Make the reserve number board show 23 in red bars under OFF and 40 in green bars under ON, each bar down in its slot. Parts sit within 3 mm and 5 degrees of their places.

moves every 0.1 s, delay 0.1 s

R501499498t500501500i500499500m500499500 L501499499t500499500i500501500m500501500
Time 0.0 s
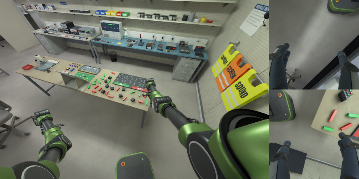C549 R539714393500600500480500598126t500425646i512574647m488574647e544629329 L335715306500600500520500402126t500575645i512426647m488426647e399643271

R498501497501501499500t500509500i500491500m500491500 L501500498501498501500t500491500i500509500m500509500
R492504494502502496500t500512500i500488500m500488500 L501502496502495502500t500488500i500512500m500512500
R481510488504505491500t500511500i500489500m500489500 L502506493505489504500t500489500i500511500m500511500
R468514481507508485500t500510499i500490499m500490499 L502509489508481506500t500489500i500511500m500511500
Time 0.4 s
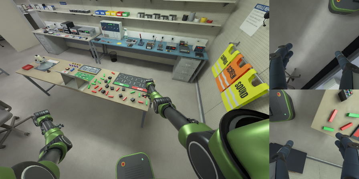C549 R537716392503600501481499598112t500435646i512564647m488564647e544629328 L335715305499600501523501403113t500566646i512436647m488436647e399643270

R458517472510511481500t500511500i500489500m500489500 L503511486510475507500t500489500i500511500m500511500
R452515466512512480500t500511500i500489500m500489500 L504510484511471507500t500489500i500511500m500511500
R451511462513514481500t500512500i500488500m500488500 L505508484511469506500t500489500i500511500m500511500
R452507460513515483500t500511500i500489500m500489500 L506506485510469506500t500489500i500511500m500511500
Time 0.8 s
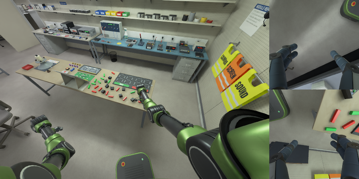C549 R524721384525596511493491599087t500447646i512551647m488551647e535638318 L335719301489599511550515414087t500553646i512448647m488448647e403648263

R454503458513515485500t500511500i500489500m500489500 L507503485509468505500t500489500i500511500m500511500
R456500457513515487500t500511500i500488500m500488500 L508501485509468504500t500489500i500511500m500511500
R457497456513516490500t500512500i500488500m500488500 L508499485509468502500t500489500i500512500m500512500
R457495456513516492500t500512500i500488500m500488500 L509498484508468501500t500488500i500512500m500512500
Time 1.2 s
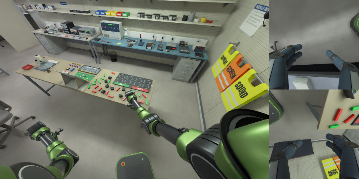C549 R508722370544588519507475597060t500461646i512538647m488538647e527645305 L337721297478596515576526441062t500540646i512461647m488461647e410653256

R458494455513516494500t500512500i500488500m500488500 L510497484508468500500t500488500i500512500m500512500
R459493455513516496500t500503499i500498499m500498499 L511496483507467500500t500498499i500502499m500502499
R460492455512516499500t500507498i500494499m500494499 L512494482506467499500t500494498i500505499m500505499
R460492455512516501500t500502500i500499500m500499500 L513493481506467498500t500495500i500505500m500505500
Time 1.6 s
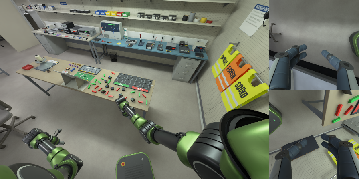C549 R494720355554581523523459589039t500471645i512528646m488528646e523650295 L340720292472595514592531477041t500530646i512471647m488471647e416657250

R460492455511516503500t500506499i500495499m500495499 L515492480505467497500t500496500i500503500m500503500
R460492455510516505500t500502501i500497501m500497501 L515492479505467497500t500493499i500505499m500505499
R460492455509515507500t500503500i500497500m500497500 L516491478504467496500t500499500i500502500m500502500
R460492455508515509500t500507498i500494499m500494499 L517491477504467496500t500497499i500503499m500503499
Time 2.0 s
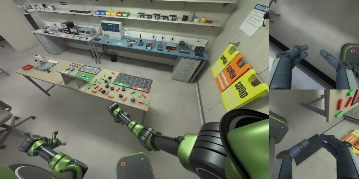C549 R479717340556580523540450577031t500476645i512524646m488524646e521652286 L345717285470595508595528516030t500523645i512476646m488476646e423659245

R461493455506514510500t500499500i500499500m500499500 L518491476504467495500t500502501i500499501m500499501
R461493454505514511500 L519490475503467495500t500497500i500502500m500502500
R461492455504513512500i500502501m500502501 L519490474503467495500t500501501i500499501m500499501
R462492455503513512500 L519489473503467494500i500501500m500501500
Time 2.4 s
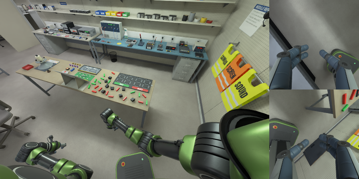C549 R465715325550584521557450565028t500477645i512522646m488522646e521654279 L350714277474597501583522552028t500522645i512477646m488477646e431661241

R462491455502512513500 L520489472503467494500
R462491454501511514500 L520489472503467494500
R462490454500510515500 L520489472503467494500
R463489454499509515500 L520488472503467494500
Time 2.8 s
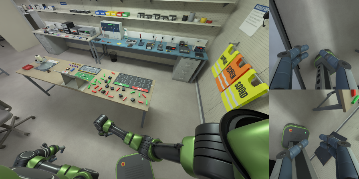C549 R452712309540590517573458554030t500476645i512522647m488522647e521655274 L357711268482598496557514581029t500524646i512477646m488477646e440662237

R464488454497509515500 L520487472503468495500
R464487454496508516500 L521487472503468495500
R465486454496507516500 L520487473503467495500
R466485454495507516500 L520486473504467494500
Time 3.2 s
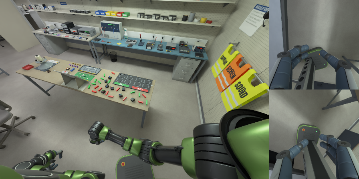C549 R438708293524596510584474547030t500476645i512522647m488522647e522656269 L364707259490599494523508597029t500524646i512477646m488477646e449662236

R467484454495506516500 L519486473504468495500
R469483455494505515500 L518486474505469495500
R474484462495504513500 L516488479504473496500
R482487471496503510500 L511491484503480497500
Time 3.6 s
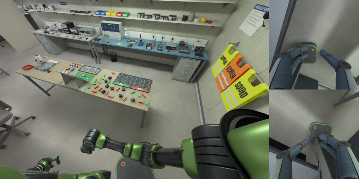C549 R427703278507600503590492542030t500476645i512522647m488522647e522657266 L370702250498600498486502599029t500524646i512477646m488477646e458661237

R489492482 L507494491502488499500
hold
R499499497499500501500
hold
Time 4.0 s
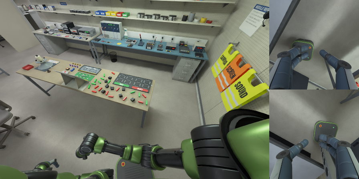C549 R422701272501600501591499540030t500476645i512522647m488522647e522657264 L372701247500600500471500596029t500524646i512477646m488477646e462661238

hold
hold
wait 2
R502499499 L502499498
hold
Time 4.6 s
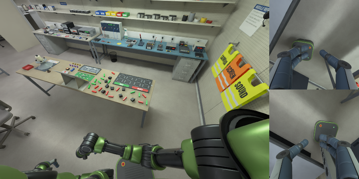C549 R422701272501600500591500540030t500476645i512522647m488522647e522657264 L372701247500600500471500596029t500524646i512477646m488477646e462661238

R502499499
R502499499 L502499499
hold
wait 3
B504502498
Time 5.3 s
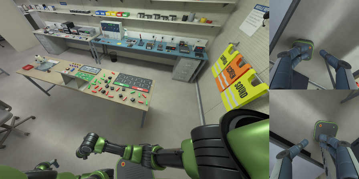C549 R423701272501600500591500540030t500476645i512522647m488522647e523657264 L373700247500600500471500596029t500524646i512477646m488477646e462660238

B509505495
B516508491
B522511488
B529514484
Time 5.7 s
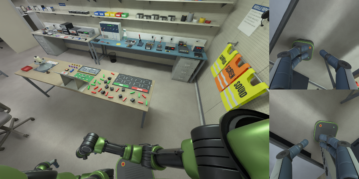C549 R422700272500600500591500540030t500476645i512522647m488522647e521657266 L372700247500600500471500596029t500524646i512477646m488477646e460661241

B535516481
B540518478
B544521475
B549523472
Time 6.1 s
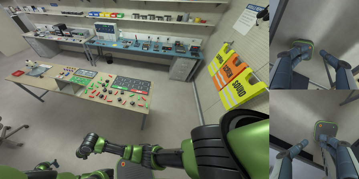C549 R423700272501600500591499540030t500476645i512522647m488522647e523657265 L372700247500600500472500596029t500524646i512477646m488477646e462661239

B554525470
B557527468
B560528466
B563529465
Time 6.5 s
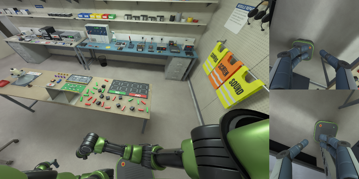C549 R422700272500600500591500540030t500476645i512522647m488522647e522657265 L372700247500600500472500596029t500524646i512477646m488477646e462661239

B566530464
B567531463
B567531463
B567531463
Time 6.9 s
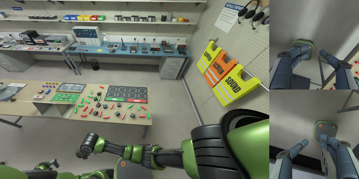C549 R423701272501600500591499540030t500476645i512522647m488522647e523657264 L373701247500600500472500596029t500524646i512477646m488477646e462660239

B567530463
B566530463
B564530464
B562529466
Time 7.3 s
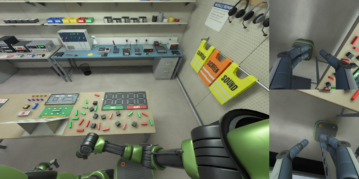C549 R423701272501600500591499540030t500476645i512522647m488522647e523657264 L373701247500600500472500596029t500524646i512477646m488477646e463660239

L501499499500500500500 B559527468
B555525469
B551524471
B546522474
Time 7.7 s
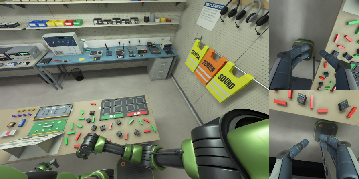C549 R423701271501600500591499540030t500476645i512522647m488522647e524657263 L373701247500600500472500596029t500524646i512477646m488477646e463660238

B541520477
L502499498 B536517480
B530514483
B524511487
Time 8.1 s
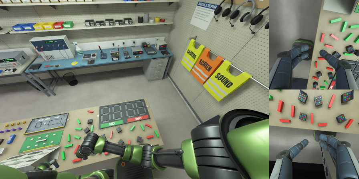C549 R423701271501600500591499540030t500476645i512522647m488522647e524657263 L373701246500600500472500596029t500524646i512477646m488477646e463660238

B518509490
B512506493
B506503496
hold
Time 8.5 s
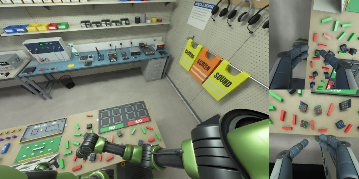C549 R423701271501600500591500540030t500476645i512522647m488522647e524657263 L373700246500600500472500596029t500524646i512477646m488477646e463660237

hold
hold
hold
hold
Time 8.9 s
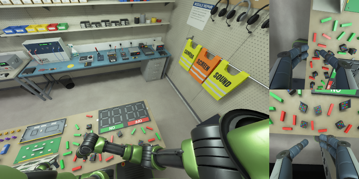C549 R423700272501600500591500541030t500476645i512522647m488522647e523657264 L373700247500600500472500596029t500524646i512477646m488477646e462660239

hold
hold
hold
hold
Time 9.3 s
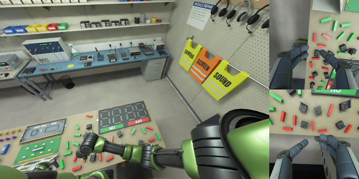C549 R423701272501600500591499540030t500476645i512522647m488522647e523657264 L373701247500600500472500596029t500524646i512477646m488477646e462661238

R502500499 L501500499
R501503499e499504500 L501503499e499504500
R501509500e499509500 L501509500e499510500
R501516500e499517500 L501516500e500517500
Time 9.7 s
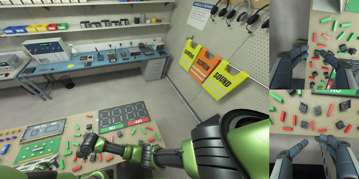C549 R423701272500600500591500540030t500476645i512522647m488522647e523658264 L372701247500600500472500596029t500524646i512477646m488477646e462661239

R501522500e500522500 L501522500e500522500
R501528499e500525500 L501527499e500525500
R501531499e500526500 L501531499e501526500
R501530499e500526500 L501529499e501526500
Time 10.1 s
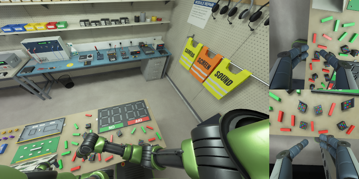C549 R423701272501600500591500540030t500476645i512522647m488522647e523657264 L372701247500600500472500596029t500524646i512477646m488477646e462660238

R501527499e500526500 L501527499e500526500
R501526499e500526500 L501525499e500526500
R501526499e500526500 L501526499e500526500
R501525499e500526500 L501525500e500526500
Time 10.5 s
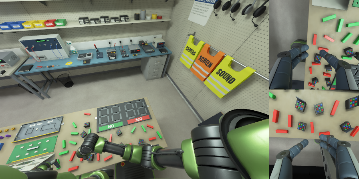C549 R423702272501600500591499540030t500476645i512522647m488522647e523657264 L372702247500600500472500596029t500524646i512477646m488477646e462660238

R501525500e500526500 L501525500e500526500
R501524500e500526500 L501524500e500526500
R501525500e500526500 L501524499e500526500
R501524499e500526500 L501523499e500526500
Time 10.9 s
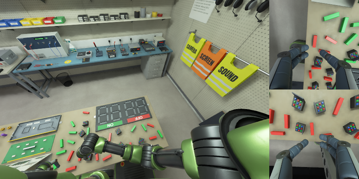C549 R423702272501600500591500540030t500476645i512522647m488522647e523658264 L372702247500600500472500596029t500524646i512477646m488477646e462662238

R501524499e500526500 L501524499e500526500
R501524499e500526500 L501524499e500526500
R501526500e500526500 L501526499e500526500
R501525500e500526500 L501525499e500526500
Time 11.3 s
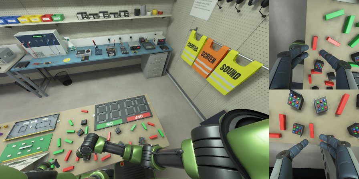C549 R423702272501600500591500540030t500476645i512522647m488522647e523657264 L372702247500600500472500596029t500524646i512477646m488477646e462660238

R501526500e500526500 L501526500e500526500
R501525499e500526500 L501525500e500526500
R501525499e500526500 L501525500e500526500
R501522499e500526500 L501522499e499526500
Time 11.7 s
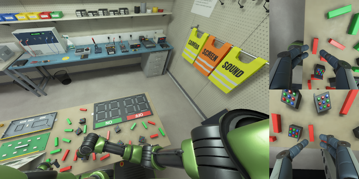C549 R422702272501600500591500540030t500476645i512522647m488522647e523657264 L372702247500600500472500596029t500524646i512477646m488477646e462660238

R501518499e499525500 L501517499e499525500
R501511500e499518500 L501511499e499518500
hold
R501501500
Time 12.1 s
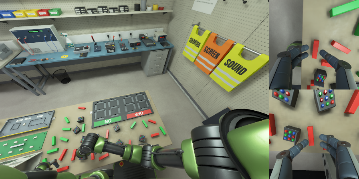C549 R423701272501600500591500540030t500476645i512522647m488522647e523657264 L372700247500600500471500596029t500524646i512477646m488477646e462660238

hold
hold
R508500501500502500500
R513501503500503501500
R513505503500503501500
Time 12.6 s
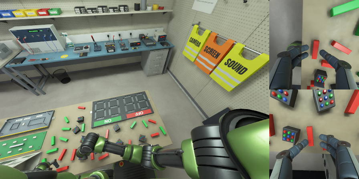C549 R423700272501600500592500540030t500476645i512522647m488522647e523657264 L372700247500600500472500596029t500524646i512477646m488477646e462661238

R508509502
R503514500
R501516500
R501512499
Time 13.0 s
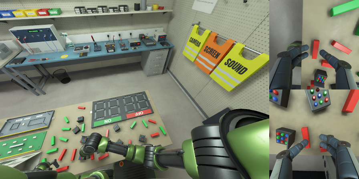C549 R426704273500600500593500538030t500476645i512522647m488522647e526659264 L372700247500600500472500596029t500524646i512477646m488477646e462661238

R501506500
R501504503t500500501
R499503507t500499501
R497503514
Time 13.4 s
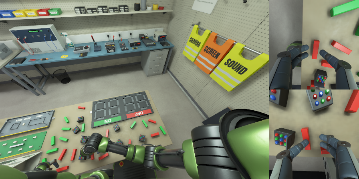C549 R425705273499600500593501538029t500477645i512522647m488522647e527659264 L372700247500600500472500596029t500524646i512477646m488477646e462661239

R495503519
R493503522t500498502
R493503523t500497502
R494504520
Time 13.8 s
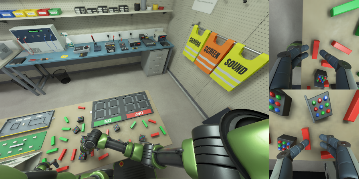C549 R423705279499600499593501538028t500478645i512522647m488522647e524658266 L372700247500600500472500596029t500524646i512477646m488477646e462661239

R496504515
Rt500497501
R501503504
R502495501t500496501
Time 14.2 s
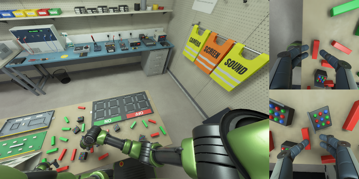C549 R421705284499600499593501538028t500477645i512522647m488522647e521657268 L372700247500600500472500596029t500524646i512477646m488477646e462661239

R501487500
R497482498
R492483496t500501500
R489489494t500502499
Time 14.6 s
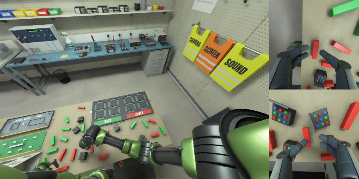C549 R421702284500600500593501538032t500474646i512522647m488522647e520656267 L372700247500600500472500596029t500524646i512477646m488477646e462661238

R487494494
R490497495
R493499497
hold
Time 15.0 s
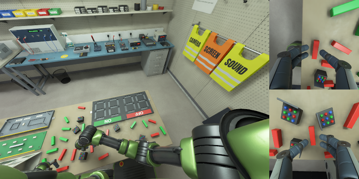C549 R417699282500600500593500538030t500476645i512522647m488522647e517655268 L373700247500600500472500596029t500524646i512477646m488477646e462661238

hold
hold
R499510498 L506499504500501500500
R498519497i500499500m500499500 L510501507500502500500
R498524497t500504499i500497499m500497499 L510507507
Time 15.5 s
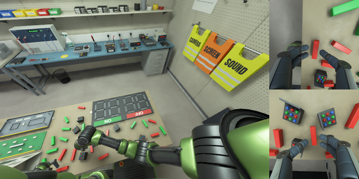C549 R416700282500600500593500538030t500476645i512522647m488522647e516654268 L373700247500600500472500596029t500524646i512477646m488477646e462660238

R500522498t500503500i500496500m500496500 L506514504500502500500t500499500
R501516499t500504500i500495500m500495500 L503519501t500496499i500503500m500503500
R501509500t500504500i500496500m500496500 L501520499t500496500
R501504500t500504500i500495500m500495500 L501515499t500495500i500505500m500505500
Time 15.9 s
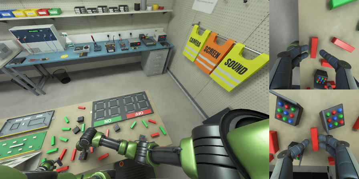C549 R415707281500600500593500538025t500478645i512520646m488520646e515654268 L375703249500600500474500596029t500523646i512477646m488477646e465660238

R501500500t500504500i500495500m500495500 L501509499t500496500i500505500m500505500
R501495499t500504500i500495500m500495500 Lt500495500i500505500m500505500
R501487499t500499500i500499500m500499500 Lt500495500i500505500m500505500
R501474500t500504498i500497498m500497498 L501494499t500498500i500505500m500505500
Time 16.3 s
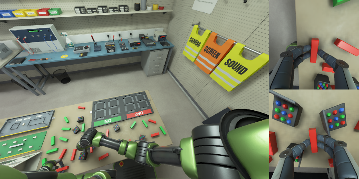C549 R415708281500600500593500538016t500482645i512515647m488515647e516654268 L375709249500600500474500597017t500517645i512483646m488483646e465660238

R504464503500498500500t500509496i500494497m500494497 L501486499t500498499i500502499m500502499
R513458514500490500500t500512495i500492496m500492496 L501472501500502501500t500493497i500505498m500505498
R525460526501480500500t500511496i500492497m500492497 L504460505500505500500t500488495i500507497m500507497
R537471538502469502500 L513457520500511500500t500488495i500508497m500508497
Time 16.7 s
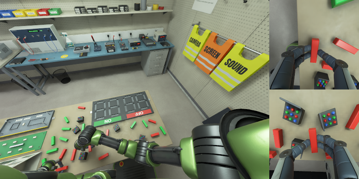C549 R416698283500600500591500541014t500483644i512514646m488514646e516654268 L375705249500600500474500597015t500516645i512485647m488485647e465660238

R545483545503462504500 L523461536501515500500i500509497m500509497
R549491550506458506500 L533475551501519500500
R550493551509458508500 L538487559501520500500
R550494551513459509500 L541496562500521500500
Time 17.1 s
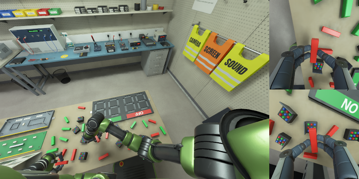C549 R430690297495600503568501573013t500484644i512514646m488514646e521656273 L381692259500600500490500599013t500515645i512485647m488485647e466660235

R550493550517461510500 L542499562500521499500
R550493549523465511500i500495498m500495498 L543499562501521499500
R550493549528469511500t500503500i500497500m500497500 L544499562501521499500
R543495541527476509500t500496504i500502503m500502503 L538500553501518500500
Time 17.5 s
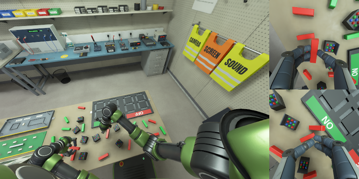C549 R445688315478596515529491595000t500493641i512507643m488507643e529658275 L394691280500600499514501599013t500515645i512485647m488485647e465659225

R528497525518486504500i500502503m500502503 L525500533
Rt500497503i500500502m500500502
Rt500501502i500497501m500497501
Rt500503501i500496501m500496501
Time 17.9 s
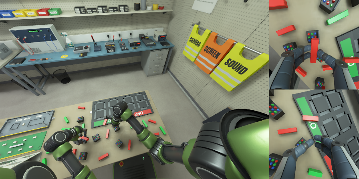C549 R456687326466589531510470595001t500490645i512508646m488508646e537660271 L404691294499600499530501595013t500515645i512485647m488485647e459660222

R500499499500500500500t500499500i500503500m500503500
R499500500504496501500t500489500i500513500m500513500 L501499499
R497500500509489501500t500480500i500522500m500522500
R495499501516480501500t500474500i500527500m500527500
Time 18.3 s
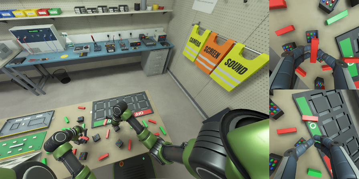C549 R456687326466589532510470595000t500491645i512507647m488507647e538660271 L404691294500600500530500596013t500515645i512485647m488485647e460660222

R494497501522473500500t500473500i500528500m500528500
R494496501526468498500t500474500i500527500m500527500
R493495501528466495500
R493495501527465492500
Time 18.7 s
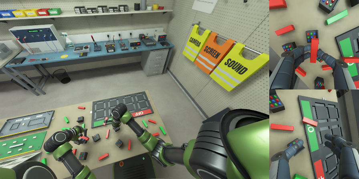C549 R453686327455580540484449584065t500458646i512540647m488540647e539661269 L404691294500600500530500596013t500515645i512485647m488485647e460660222

R493496502526465489500
R493498502524464486500
R492499502523464484500
R491500502521464481500
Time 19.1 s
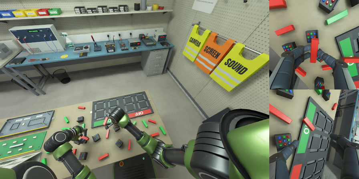C549 R450685328446572543448431551085t500448646i512550647m488550647e539661267 L404691294500600500530500596013t500515645i512485647m488485647e460660222

R491501502520465479500
R491501503517465477500
R492502503514465475500
R491502503511466473500
